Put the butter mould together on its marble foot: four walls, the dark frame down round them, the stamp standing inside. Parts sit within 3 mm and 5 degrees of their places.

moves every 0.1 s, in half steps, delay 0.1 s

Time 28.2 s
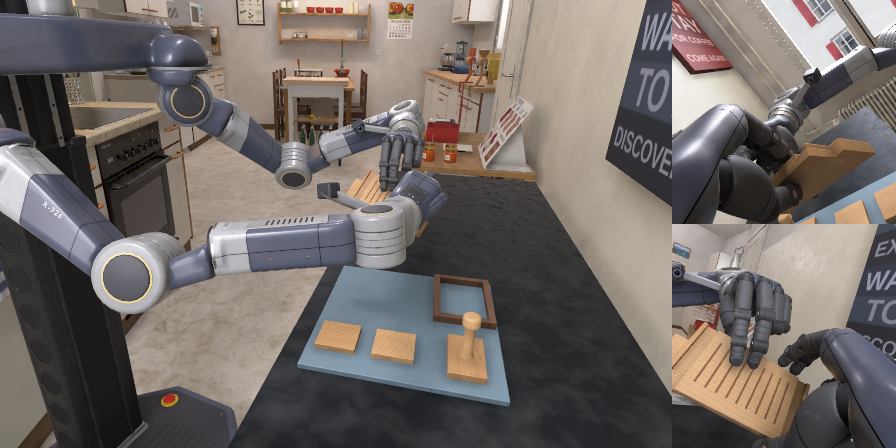C523 R531565426513563577553430548078t515500625i524593626m507593626r490542558l478541553e438567370 L524559436487577437516564575008t514468625i524446626m507444625r490460559l479460554e473570510

R485478463495512507500t500501500r500500504l501500503 L497502517504492500500
R482484460489516510500r500500504l500500503 L501504538511484499500r500499498l500499499e481500530
R477498473488518511500r500500502l500500502 L502508557514476497500e472502541
R475514486488520511500r500500502 L504510570519470497500
R476524492486520512500r500500502 L504512574519468497500t503487496r499499499l500499499
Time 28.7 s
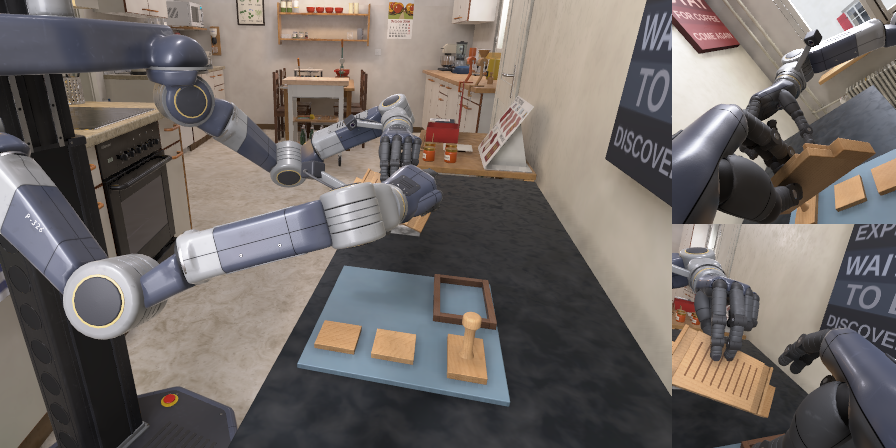C523 R528563417518570569565439545078t515500625i524593626m507593626r490541564l478540558e433571363 L525561446496582443506557582008t514468625i524446626m507444625r490458557l478459552e469570516

R475526490487520514500l501500501 L505510576521468496500
R475526490487522514500r500499501e474516480 L507510575521468496500
R477524489486522512500l500499501 L506512573521466496500
R478524491486520512500l500499501 L506512573519466497500e464498532
R476524492487520514500 L506512573520468499500e466494531
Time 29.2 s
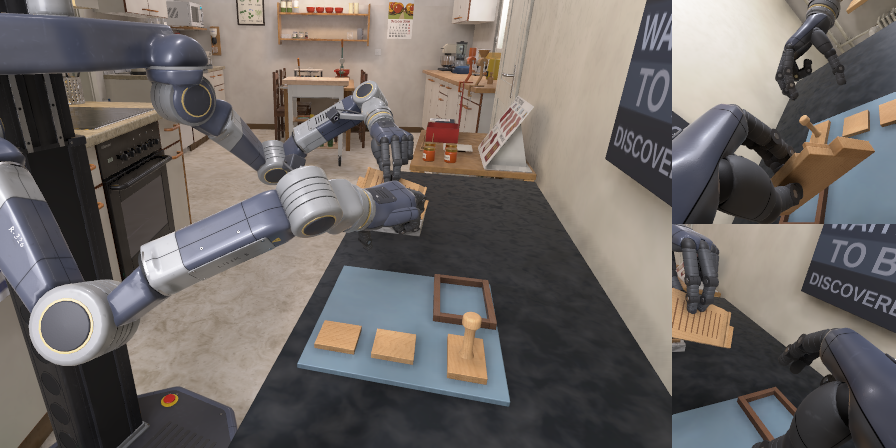C523 R522571414522581555580453537078t515500625i524593626m507593626r490540566l479539559e425577358 L528565468514591461480541589008t515467625i524446626m507444625r490458556l478458551e458572525

R476524492487522514500 L507510575521468498500e471494526
R478524491487522514500 L508510572521468496500e471498522
R478526491487522514500 L508512572521468496500e472498519
R477524489486522512500 L508512572521468496500e472498516
R478526491486520512500 L508512572521468496500e474498515
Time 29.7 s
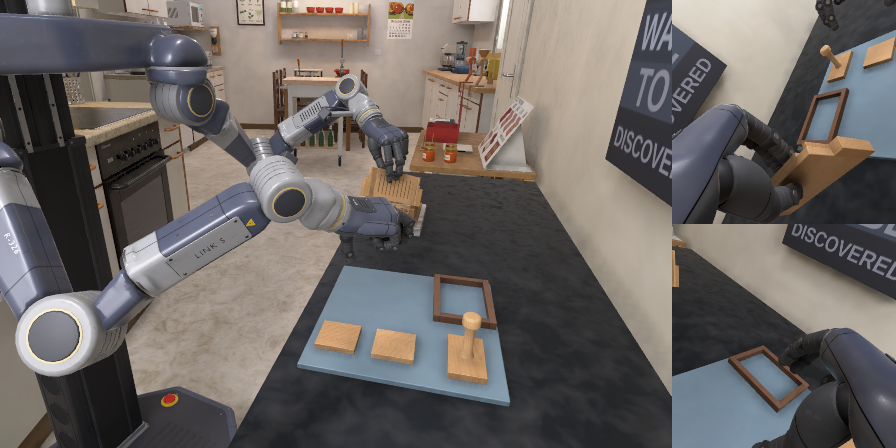C523 R516578412521589540592468524078t515500625i524593626m507593626r490540566l479539560e420581357 L531569489525596485454525585008t515467625i524446626m507444625r490458556l478458551e449571532

R478526491487520514500 L508512572519468497500
R478526491487520514500 L508512572521466496500
R478526491487522514500 L508514572521466498500
R478526491487522514500 L509514574521468498500
R478524493486520512500 L510512573521468496500e485496510
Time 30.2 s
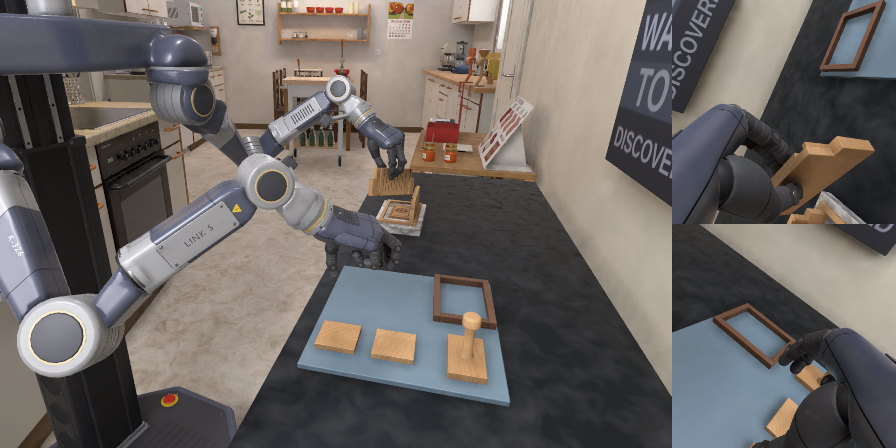C523 R510586409516596525598482508078t515500625i524593626m507593626r490540566l479539560e419583359 L534574511527595512429512570008t515467625i524446626m507444625r490458556l478458551e443571535

R479524490484520513500 L509512571521468496500e485496510
R478526491486522512500 L509512571521468496500e489498505
R478526491486522512500 L509516571521468496500e492500502
R479526490487522514500 L509520567521468496500
R482528491487520514500 L508536550519470497500i498509497m499504499r500499500
